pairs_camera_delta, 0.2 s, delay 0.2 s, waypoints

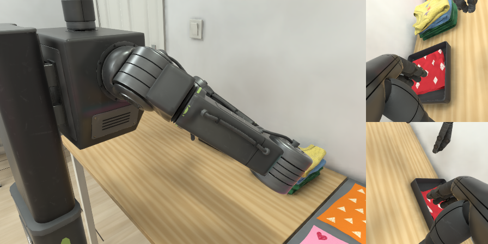R 41 26 873, 3 87 49, 21 -49 85, 81, tips 12 -10 103, 18 88 105, 3 90 106, -11 90 102, -23 88 86. L -7 -73 1060, 1 91 42, -96 -12 27, 81, tips 12 10 103, 18 -89 104, 3 -90 106, -11 -90 102, -23 -85 87. Base. Camera 1311, -1 -91 -42

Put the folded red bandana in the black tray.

R: position x=+0 y=+0 z=+0 rotation rx=+0.1 ry=-0.3 rz=-0.2 thumb thumb_x=+0 thumb_y=+0 thumb_z=+0 index index_x=+0 index_y=+2 index_z=+0 middle middle_x=+0 middle_y=+0 middle_z=+0 ring ring_x=+0 ring_y=+0 ring_z=+0 little little_x=+0 little_y=+0 little_z=+0 | L: rotation rx=+0.1 ry=+0.1 rz=+0.4 grip=-1 thumb thumb_x=+0 thumb_y=+0 thumb_z=+0 index index_x=+0 index_y=-1 index_z=+0 middle middle_x=+0 middle_y=+0 middle_z=+0 ring ring_x=+0 ring_y=+1 ring_z=+0 little little_x=+0 little_y=-3 little_z=-2 | base forward=-96 left=+0 turn_left=+0.3
